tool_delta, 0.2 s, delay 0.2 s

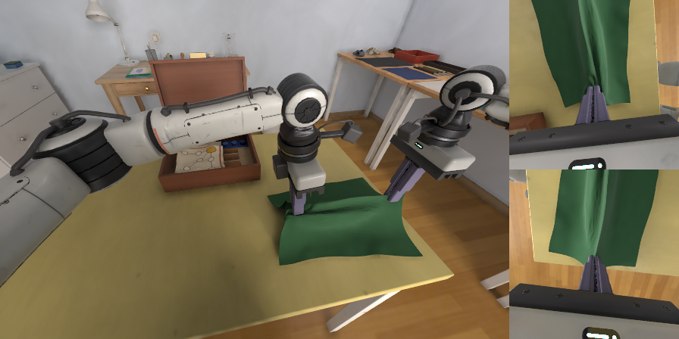R 344 366 312, 0 100 0, -15 0 99, 3. L 99 365 274, 14 99 2, 16 0 -99, 3. Base. Head 0 42. Camera 432, 0 67 74, 100 0 0

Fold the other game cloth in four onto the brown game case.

R501500491499499500499 L500500491500500501497 B500500500
